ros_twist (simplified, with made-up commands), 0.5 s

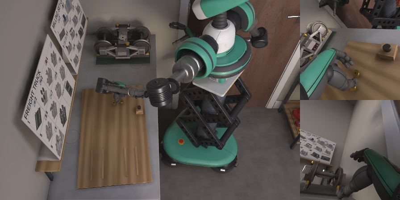R 363 -97 91, 70 69 -15, 29 -9 95, 96, tips 15 -12 123, 21 106 124, 4 106 125, -13 107 122, -28 104 102. L 319 447 49, 0 1 -100, -8 100 1, 36, tips 15 -21 125, 24 -72 125, 7 -72 125, -10 -41 66, -21 -39 59. Base. Camera -401 1117 1299, 37 -48 -79, -79 -61 -1

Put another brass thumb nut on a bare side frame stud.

right_twist: {linear: {x: 0.000, y: 0.000, z: 0.000}, angular: {x: 0.00, y: 0.00, z: 0.00}}
right_gripper: {position: 0.096}
right_thumb: {thumb_x: 0.000, thumb_y: 0.000, thumb_z: 0.000}
right_index: {index_x: 0.000, index_y: 0.000, index_z: 0.000}
right_middle: {middle_x: 0.000, middle_y: 0.000, middle_z: 0.000}
right_ring: {ring_x: 0.000, ring_y: 0.000, ring_z: 0.000}
right_little: {little_x: 0.000, little_y: 0.000, little_z: 0.000}
left_twist: {linear: {x: 0.001, y: 0.000, z: -0.043}, angular: {x: -0.01, y: -0.01, z: 0.00}}
left_gripper: {position: 0.036}
left_thumb: {thumb_x: 0.000, thumb_y: 0.000, thumb_z: 0.000}
left_index: {index_x: 0.000, index_y: 0.000, index_z: 0.000}
left_middle: {middle_x: 0.000, middle_y: 0.000, middle_z: 0.000}
left_ring: {ring_x: 0.000, ring_y: 0.000, ring_z: 0.000}
left_little: {little_x: 0.000, little_y: 0.000, little_z: 0.000}
cmd_vel: {linear: {x: 0.000, y: 0.000}, angular: {z: 0.000}}
